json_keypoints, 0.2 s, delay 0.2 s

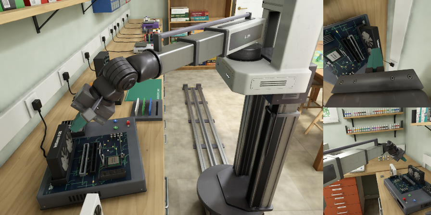R 666 483 231, 71 10 -70, 69 10 72, 0. Camera 449 987 555, -2 -87 -49, -100 4 -3
{"arm": {"points": [580.9, 470.6, 314.5, 659.1, 482.1, 223.6, 672.9, 484.1, 237.9]}}

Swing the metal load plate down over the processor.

{"arm": {"points": [581.2, 470.5, 266.4, 659.2, 482.0, 175.4, 673.1, 484.0, 189.7]}}
